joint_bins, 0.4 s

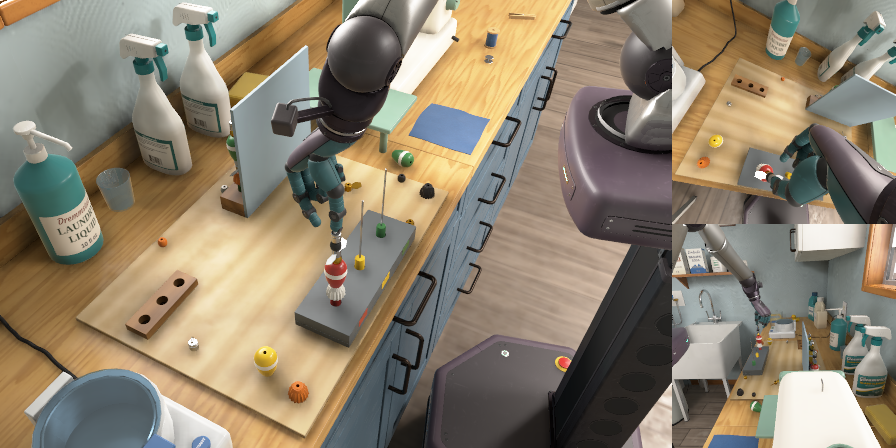R joints 12 44 59 103 119 -57 -73, 470 241 1074, -28 28 -92, 80 -47 -38, 13, tips 15 27 124, 15 67 126, 6 43 74, -10 40 66, -21 39 59. Torso joints 815. Base. Camera 338 780 1608, 15 -70 -70, -98 -22 0

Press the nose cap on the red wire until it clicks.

125 135 125 123 130 124 123 35 128 128 128 128 128 128 128 128 128 128 128 128 128 128 128 128 128 128 128
